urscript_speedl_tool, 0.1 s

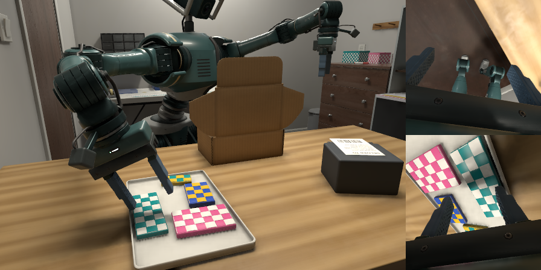R -100 240 443, 39 91 11, -92 39 -3, 64. L 445 86 1055, 0 100 0, -51 0 -86, 110. Base. Camera 288, -1 29 96, 100 2 0

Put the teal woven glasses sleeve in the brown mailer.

speedl(in_tool([0.000, 0.004, 0.028, 0.00, 0.00, 0.00]), a=5) # right
rq_move(108) # right
speedl(in_tool([0.000, 0.000, 0.000, 0.00, 0.00, 0.00]), a=5) # left
rq_move(0) # left
set_base([0.000, 0.000, 0.00])
